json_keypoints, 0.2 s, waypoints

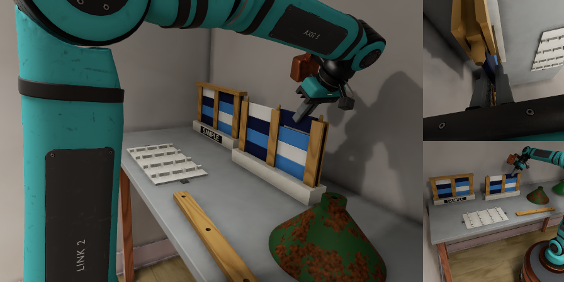R 679 -63 216, 22 53 -82, -92 39 0, 8. Base. Camera -67 -318 371, 77 57 -30, 60 -80 5
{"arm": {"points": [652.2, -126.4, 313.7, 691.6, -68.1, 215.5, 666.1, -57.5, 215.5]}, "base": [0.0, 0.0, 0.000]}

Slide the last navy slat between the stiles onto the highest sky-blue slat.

{"arm": {"points": [652.0, -125.9, 306.5, 687.7, -66.9, 207.8, 669.2, -59.2, 207.7]}, "base": [0.1, 0.1, 0.000]}
